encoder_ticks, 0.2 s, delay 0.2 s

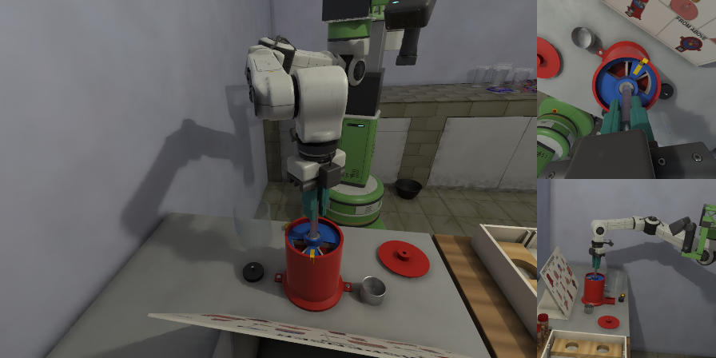R joints 23 102 -105 60 -72 84 156, 933 102 231, 0 0 -100, 85 -52 0, 15. Torso joints 407. Base. Camera 1300 225 536, -73 -45 -51, -48 87 -7
2308,3214,856,2732,1230,3005,3827,15,407,0,0,2048

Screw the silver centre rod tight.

2306,3214,856,2730,1230,3007,3825,25,407,0,0,2048
